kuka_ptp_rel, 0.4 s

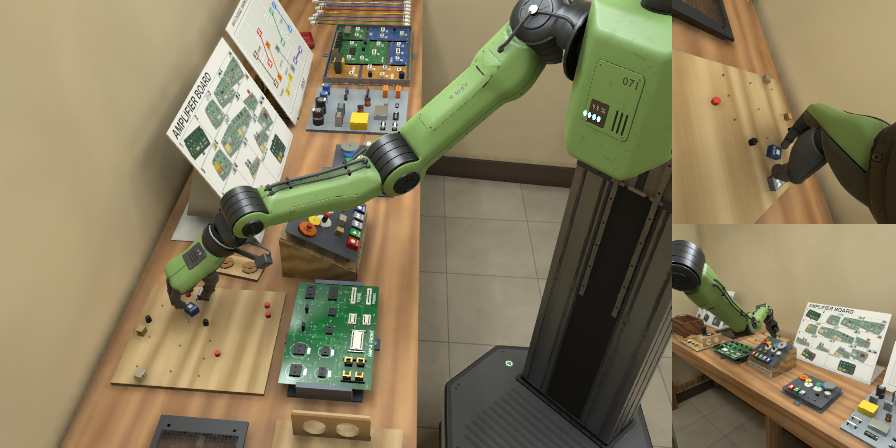R joints 39 19 55 -57 -6, 674 -398 37, -4 -30 -95, 99 -13 0, 16, tips 15 25 124, 15 68 126, 6 44 75, -10 40 66. Torso joints 714. Base. Camera 963 417 894, -46 -61 -64, -78 62 -2

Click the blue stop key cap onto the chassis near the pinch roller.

PTP_REL {A1 -2.70, A2 2.24, A3 4.01, A4 -4.53, A5 42.13}
GRIP(16.3)
